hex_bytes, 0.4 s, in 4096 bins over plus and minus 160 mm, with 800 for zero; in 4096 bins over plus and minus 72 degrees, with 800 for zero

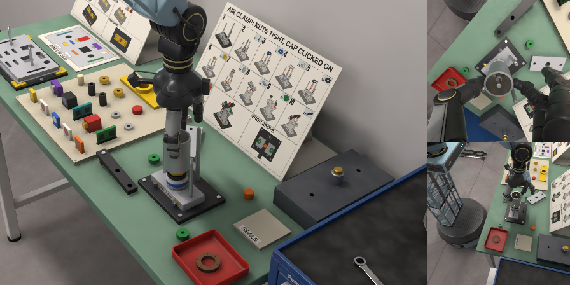R -47 819 1117, 0 100 0, 14 0 99, 51, tips 0 -38 176, 30 95 176, 0 36 178, -30 94 176. Base. Camera 981, 2 60 80, 100 -4 0

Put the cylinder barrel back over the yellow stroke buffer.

8007F4910800800800C29800800800800800800800800800800800800800800800
